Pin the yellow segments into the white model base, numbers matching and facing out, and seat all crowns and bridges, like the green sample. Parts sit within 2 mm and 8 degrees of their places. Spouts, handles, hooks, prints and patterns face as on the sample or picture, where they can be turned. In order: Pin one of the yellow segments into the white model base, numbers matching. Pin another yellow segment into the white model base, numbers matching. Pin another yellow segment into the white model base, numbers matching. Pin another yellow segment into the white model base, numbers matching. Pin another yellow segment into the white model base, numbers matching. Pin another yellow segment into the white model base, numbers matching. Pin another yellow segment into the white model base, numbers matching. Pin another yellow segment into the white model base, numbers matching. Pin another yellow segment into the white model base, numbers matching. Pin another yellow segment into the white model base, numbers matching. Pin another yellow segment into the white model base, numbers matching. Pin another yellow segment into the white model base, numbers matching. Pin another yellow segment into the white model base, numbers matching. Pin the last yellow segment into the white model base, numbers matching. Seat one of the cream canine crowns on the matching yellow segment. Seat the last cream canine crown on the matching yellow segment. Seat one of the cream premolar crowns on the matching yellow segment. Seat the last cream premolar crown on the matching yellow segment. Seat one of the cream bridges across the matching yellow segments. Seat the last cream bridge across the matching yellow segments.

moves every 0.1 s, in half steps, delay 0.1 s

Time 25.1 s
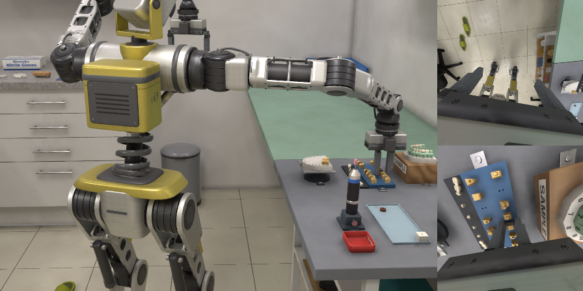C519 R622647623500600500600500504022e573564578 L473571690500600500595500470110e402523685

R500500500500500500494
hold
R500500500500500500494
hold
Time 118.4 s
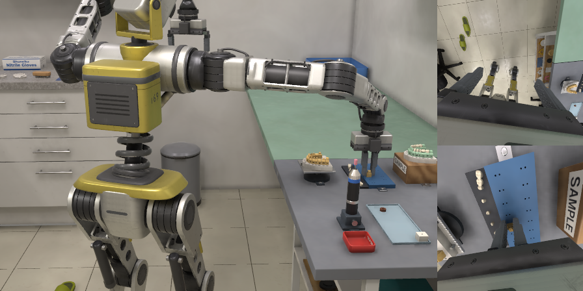C519 R612647622500600500600500504014e572564569 L473571690500600500595500470110e402523685

R498464499500504500500
R493448502500528500500
R486438507500554500500
R468436512500572500500
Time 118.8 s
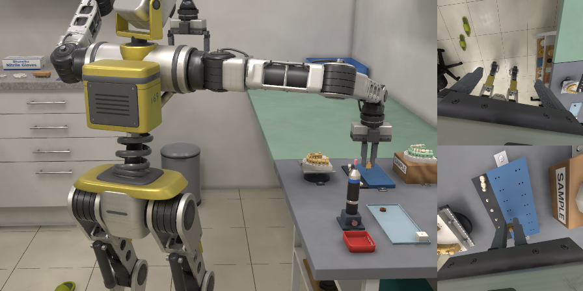C519 R610638623500600500599500489014e571563566 L473571690500600500595500470110e402523685

R452440518500580500500
R436454522499584502500e494506484 Le499500502
R427470526499584502500e494510490
R422486529500584500500
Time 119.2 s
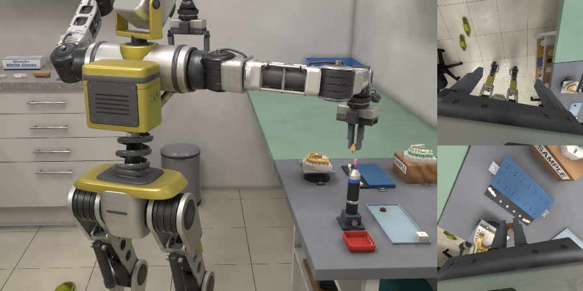C519 R599627627500600500575500434014e569564561 L473571690500600500595500470110e402523685

R422500529500582500500
R431508525499572502500
R447514519499558502500
R472524511499534502500
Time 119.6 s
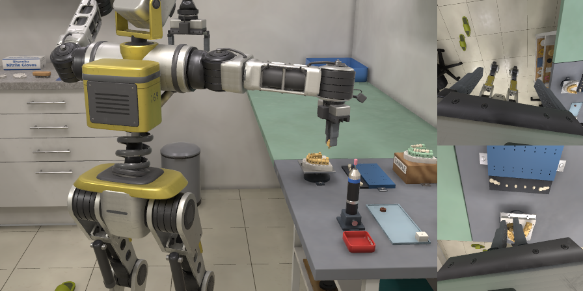C519 R583627632501600500528500404014e569564561 L473571690500600500595500470110e402523685

R491532502
R500528500
R502520501
hold
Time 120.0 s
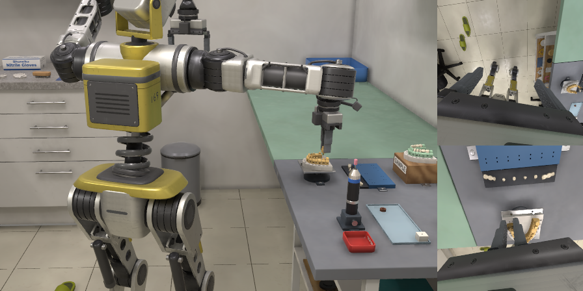C519 R581633633500600500519500402014e570564563 L473571690500600500595500470110e402523685

R500502500
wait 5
R498500499
R496500499
hold
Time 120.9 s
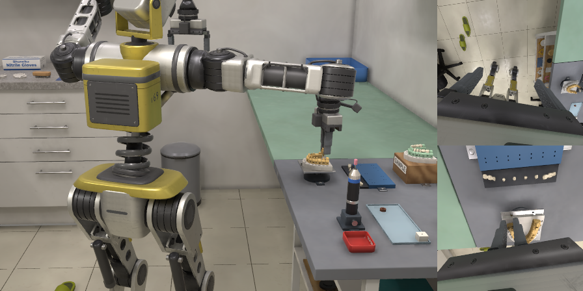C519 R580633633500600500519500402014e570564563 L473571690500600500595500470110e402523685

hold
hold
R500506500
R500510500
R500508500
